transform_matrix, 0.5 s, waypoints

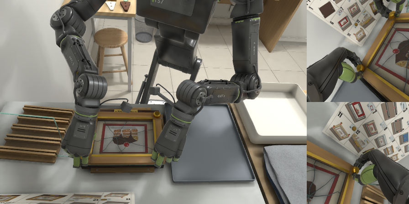R 620 -48 859, 5 -16 -99, 95 30 0, 17, tips 17 30 124, 23 63 125, 6 62 125, -10 40 60, -21 40 54. L 518 161 859, 0 -1 -100, -100 7 0, 17, tips 13 -32 124, 24 -64 125, 7 -63 124, -10 -40 61, -21 -40 55. Base. Camera 828 209 1452, -64 -20 -75, -39 92 9
right matrix: -0.297 0.954 0.048 0.620 0.940 0.301 -0.161 -0.048 -0.168 -0.002 -0.986 0.859; gripper: 0.017; thumb: 0.017 0.030 0.124; index: 0.023 0.063 0.125; middle: 0.006 0.062 0.125; ring: -0.010 0.040 0.060; little: -0.021 0.040 0.054
left matrix: -0.071 -0.997 0.003 0.518 -0.997 0.071 -0.006 0.161 0.005 -0.003 -1.000 0.859; gripper: 0.017; thumb: 0.013 -0.032 0.124; index: 0.024 -0.064 0.125; middle: 0.007 -0.063 0.124; ring: -0.010 -0.040 0.061; little: -0.021 -0.040 0.055
base: 0.000 0.000 0.000

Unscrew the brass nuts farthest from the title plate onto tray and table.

right matrix: -0.709 0.694 0.123 0.621 0.686 0.720 -0.108 -0.049 -0.164 0.007 -0.986 0.862; gripper: 0.003; thumb: 0.015 0.040 0.122; index: 0.023 0.059 0.124; middle: 0.006 0.058 0.123; ring: -0.010 0.041 0.057; little: -0.021 0.041 0.052
left matrix: 0.417 -0.909 0.003 0.519 -0.909 -0.417 -0.008 0.159 0.009 0.000 -1.000 0.861; gripper: 0.002; thumb: 0.017 -0.042 0.121; index: 0.023 -0.059 0.124; middle: 0.006 -0.061 0.123; ring: -0.010 -0.041 0.057; little: -0.021 -0.041 0.051
